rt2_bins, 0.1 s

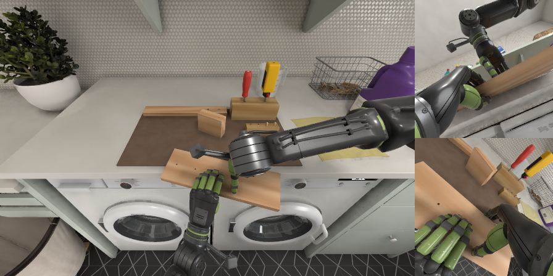R 422 -84 20, 1 -1 -100, 98 -19 1, 89, tips 14 -5 124, 20 97 127, 4 101 126, -12 103 122, -28 100 105. L 414 -37 11, 94 -34 -1, -1 0 -100, 13, tips 14 -29 125, 21 -56 124, 4 -58 124, -13 -58 122, -27 -58 110. Base. Head 0 41. Camera 106 -1 439, 75 0 -66, 0 -100 0

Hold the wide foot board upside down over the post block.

0 128 128 128 128 128 128 78 128 128 128 128 128 128 128 128 128 128 127 128 128 128 128 128 128 128 128 128 128 255 128 128 128 128 128 128 128 129 128 128 128 128 128 129 127 128 128 128 128 128
